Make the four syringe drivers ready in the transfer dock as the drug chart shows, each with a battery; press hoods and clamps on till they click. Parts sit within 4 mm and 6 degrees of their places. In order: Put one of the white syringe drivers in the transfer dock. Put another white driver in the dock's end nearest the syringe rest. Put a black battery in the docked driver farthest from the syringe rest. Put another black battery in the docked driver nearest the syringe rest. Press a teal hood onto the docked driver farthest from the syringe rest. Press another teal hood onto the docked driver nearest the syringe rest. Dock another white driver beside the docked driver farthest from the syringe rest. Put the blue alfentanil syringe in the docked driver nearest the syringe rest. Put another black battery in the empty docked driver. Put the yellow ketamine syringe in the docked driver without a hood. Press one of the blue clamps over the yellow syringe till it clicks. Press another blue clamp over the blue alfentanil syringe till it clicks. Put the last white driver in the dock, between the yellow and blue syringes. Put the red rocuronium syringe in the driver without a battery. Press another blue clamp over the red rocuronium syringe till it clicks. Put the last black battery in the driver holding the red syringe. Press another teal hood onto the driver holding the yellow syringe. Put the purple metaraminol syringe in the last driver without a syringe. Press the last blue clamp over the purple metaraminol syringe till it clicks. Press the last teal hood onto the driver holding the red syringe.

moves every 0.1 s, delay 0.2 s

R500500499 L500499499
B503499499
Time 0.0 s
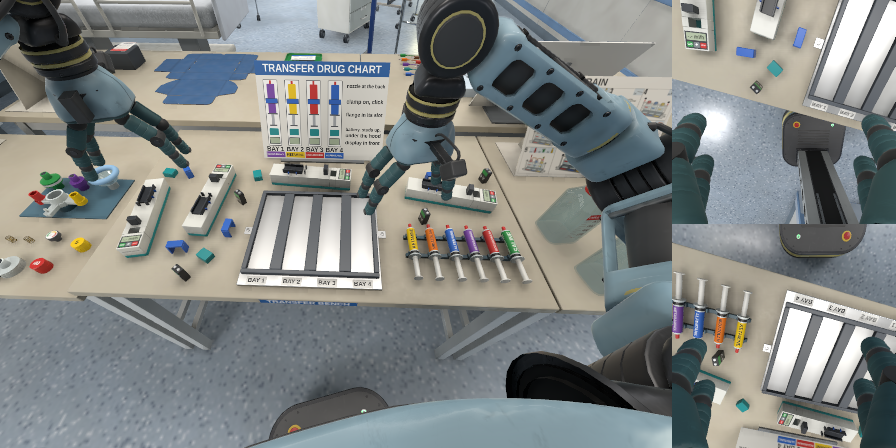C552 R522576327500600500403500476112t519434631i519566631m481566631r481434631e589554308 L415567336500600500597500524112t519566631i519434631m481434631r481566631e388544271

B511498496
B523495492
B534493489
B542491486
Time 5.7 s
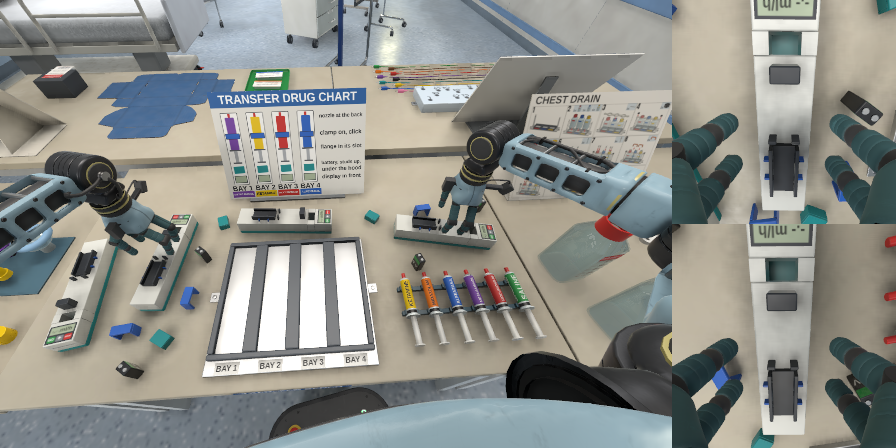C552 R568630358500600500486500401068t519458631i519542631m481542631r481458631e605562292 L387630336500600500600500502068t519542631i519458631m481458631r481542631e380564260

R500500499 L500500499
R501506499 L500507499
R501515500 L500515499
R501524500500500499500 L500524500500500499500
R500530500 L500530500
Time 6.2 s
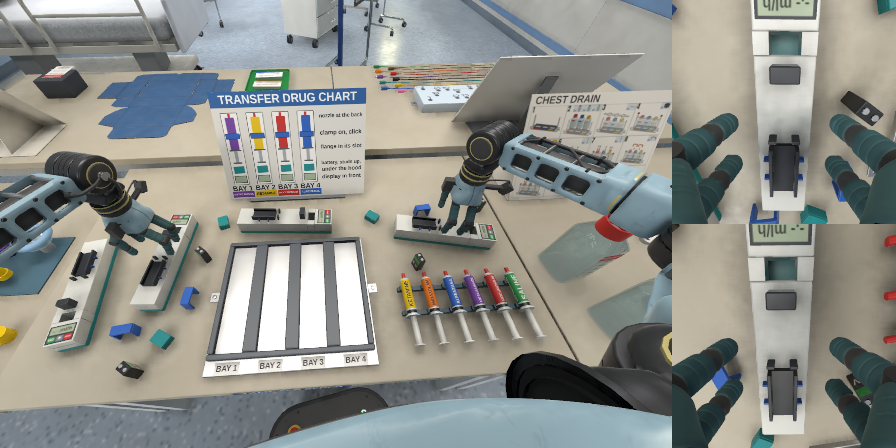C552 R568631358500600500486500401068t519458631i519542631m481542631r481458631e605563292 L387631336500600500600500502068t519542631i519458631m481458631r481542631e380564260

R500529500 L500529500
R500525500 L500525499
R500516499 L500516499
hold
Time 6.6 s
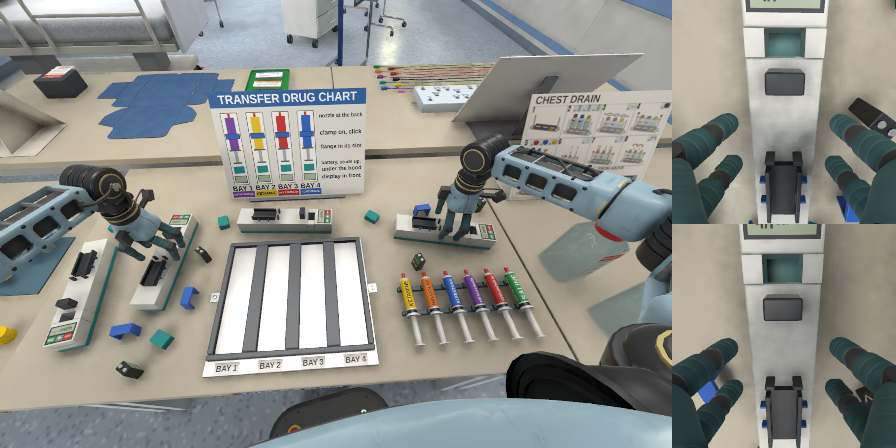C552 R568639358500600499486500401068t519458631i519542631m481542631r481458631e603565293 L387639336501600500600499502068t519542631i519458631m481458631r481542631e382568261

hold
hold
hold
R500500499t500506500i500494500m500494500r500506500 L500500499t500494500i500506500m500506500r500494500
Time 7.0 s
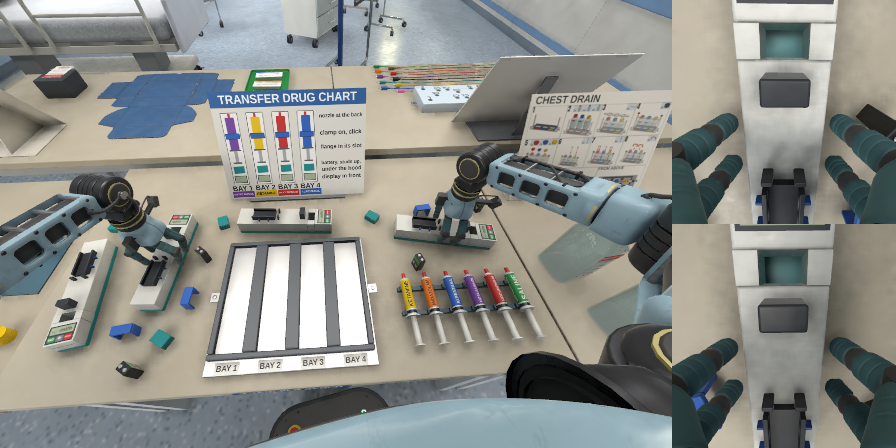C552 R568642358500600500486500401068t519458631i519542631m481542631r481458631e603566293 L387642336501600500600499502068t519542631i519458631m481458631r481542631e383569262

Rt500503500i500495500m500495500r500505500 L500500499500499500500t500497500i500505500m500505500r500495500
Rt500513499i500480498m500480498r500520498 Lt500487499i500520498m500520498r500480498
Rt500505500i500495500m500495500r500505500 L500500499500500500500t500495500i500505500m500505500r500495500
Rt500505500i500495500m500495500r500505500 L500499499500501500500t500495500i500505500m500501500r500495500
Rt500508499i500487498m500487498r500513498 Lt500492499i500513498m500513498r500487498
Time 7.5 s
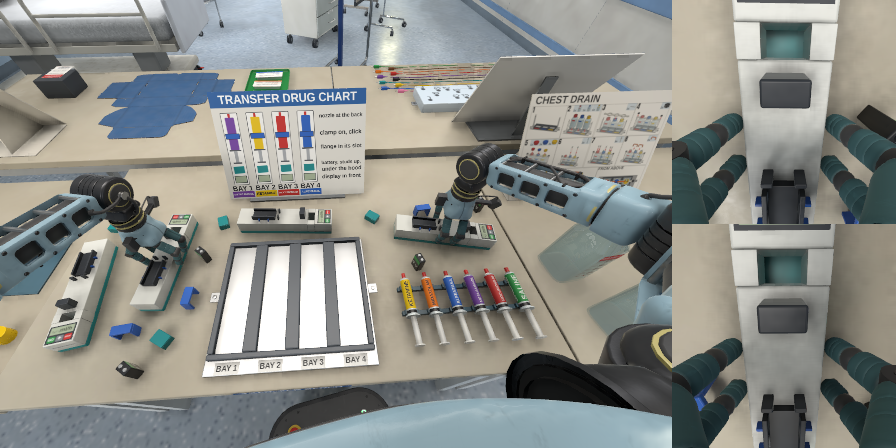C552 R568643358500600500486500401053t519465631i519534631m481534631r481466631e603566293 L387643336501600500600499502053t519535631i519466631m481466631r481534631e383569262

Rt500520495i500469491m500469491r500531491 Lt500481495i500531491m500531491r500469491
R500497499t500530491i500455481m500455481r500545481 L500497499t500471490i500545481m500545481r500456481
R500490499i500457481m500457481 L500489499500498500500t500472491m500543482r500457482
R498480498501502500500t500526493i500459484m500459484r500541484 L501480498500496500500t500475493i500540485m500540485r500460485
